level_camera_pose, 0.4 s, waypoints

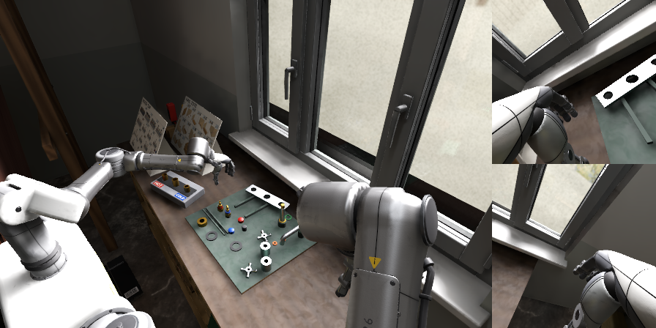R 194 466 308, 0 100 1, 96 0 27, 104, tips 9 -10 133, 25 112 135, 7 113 135, -11 113 131. L -142 804 1052, -1 100 0, -65 -1 -76, 69, tips 12 -8 134, 25 -93 136, 7 -94 136, -11 -94 131. Base. Camera 1690, -3 57 82, 100 5 0
R549617327500600501596500527104t500500500i500500500m500500500r500500500 L465701513499600500435499424069t500500500i500500500m500500500r500500500 B500500500

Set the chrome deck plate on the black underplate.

L502705507500600500433500425070m500499500
